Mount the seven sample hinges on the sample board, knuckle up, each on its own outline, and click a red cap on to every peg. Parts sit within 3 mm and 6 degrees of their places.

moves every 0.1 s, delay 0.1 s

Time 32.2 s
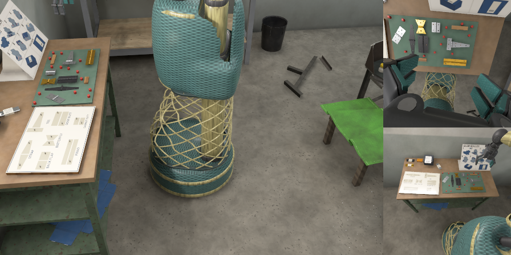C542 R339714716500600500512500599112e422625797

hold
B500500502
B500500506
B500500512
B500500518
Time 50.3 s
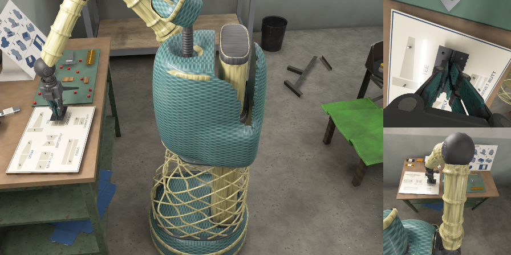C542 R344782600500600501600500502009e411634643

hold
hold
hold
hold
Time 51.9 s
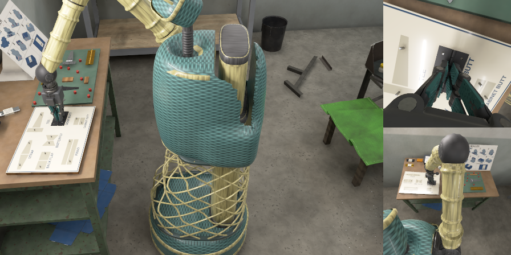C542 R344789600500600500600500502009e407637640

hold
hold
hold
hold
R499493500e503497506
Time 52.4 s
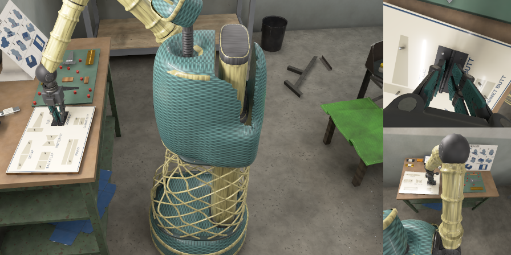C542 R344789600500600500600500502019e407637640

R498483504
R493477517
R486477532500499500500
R478485546500498500500e501499540
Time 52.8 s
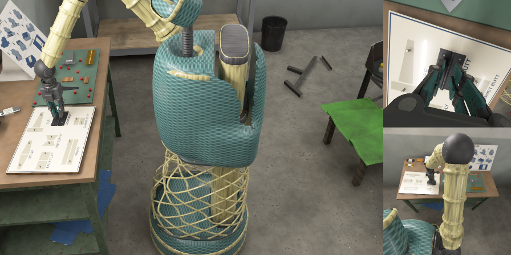C542 R342783603500600500600500501020e409635645

R474495556500498500500e495506544
R473500560500498500500e494510543
R474500559500498500500e495511541
R475499556500498501500e496511537
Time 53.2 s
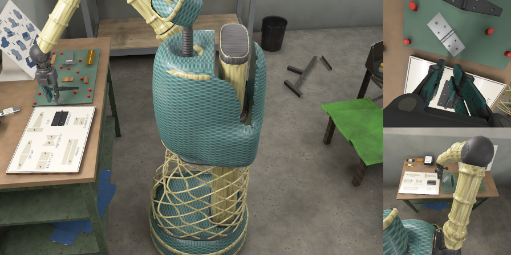C542 R332779626500600500600500505020e408637663

R476500553501498501500e496512534
R477500549501498500500
R479500544
R482499539501499500500
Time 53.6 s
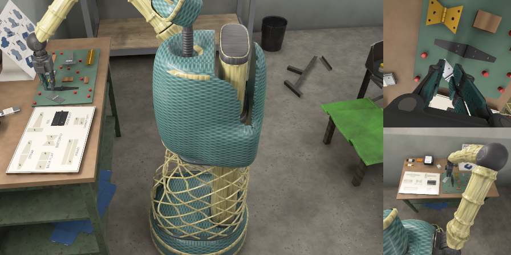C542 R321779650500600500600500508020e406642680

R484499535501499501500
R486500530500499501500e498510519
R488501526500499500500e498510518
R490501521e498508512
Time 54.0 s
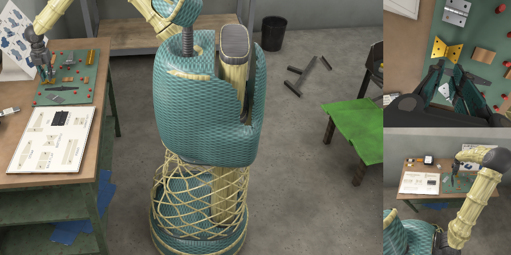C542 R314779666500600500600500509020e405647689

R493501515e498506508
R496504508
R499507502
R500505500
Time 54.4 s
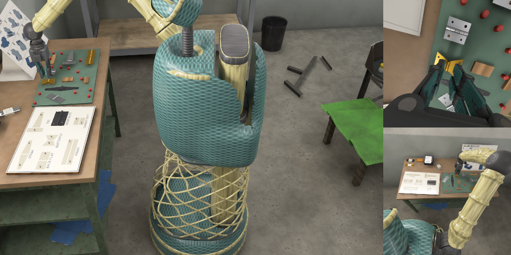C542 R311780673500600500600500509020e404650693

hold
hold
hold
R500507500500499500500
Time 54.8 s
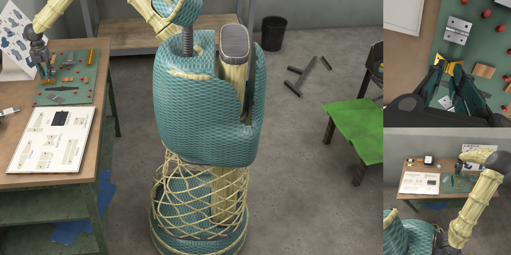C542 R311781673500600500600500509020e404651693

R500513500
R500515500
R501514500
R501511500
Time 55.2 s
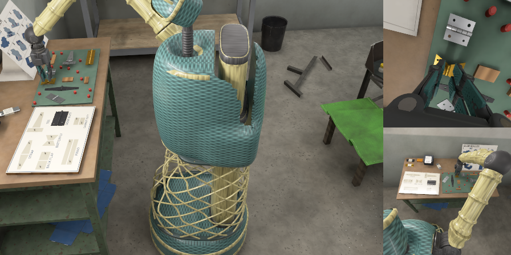C542 R311786673500600500599500510020e402653693

R500507500
R500503500
hold
R500503500500500500490
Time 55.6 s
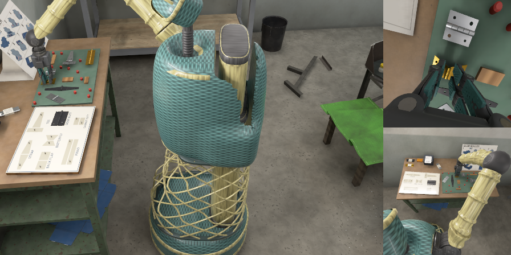C542 R311789673500600500599500510020e400654692

R500503500500500500490
R500503500500500500490
R500502499500500500495
R500502499500500500495
